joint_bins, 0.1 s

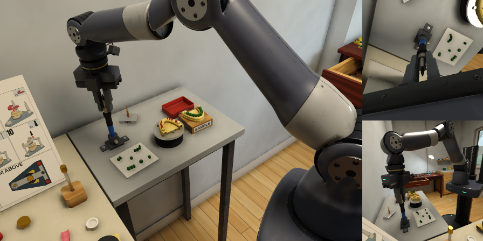R joints 2 57 46 0 77 -113, 670 -20 143, 0 0 -100, -94 -35 0, 15. Torso joints 543. Base. Camera 127 452 599, 42 -68 -60, -87 -49 -5

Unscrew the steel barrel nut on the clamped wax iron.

128 127 129 128 127 87 17 128 128 128 128
